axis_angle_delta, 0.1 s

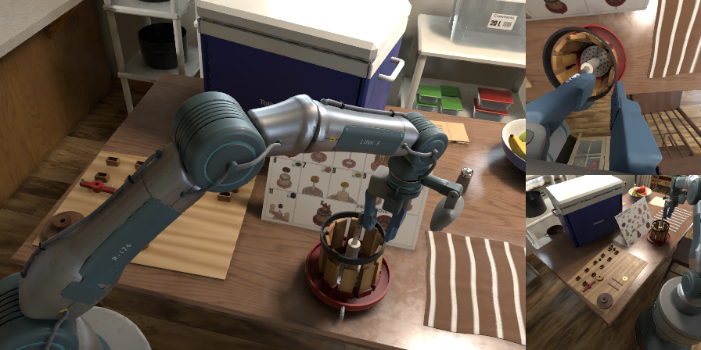R 342 -601 985, 0 0 -100, -51 -86 0, 30. Base. Camera -299 -365 1706, 74 4 -67, 7 -100 2

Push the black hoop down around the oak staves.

position: 0.0 0.0 -3.2; rotation: 0.76 0.34 -0.55 0.2
base: 0.0 0.0 0.0
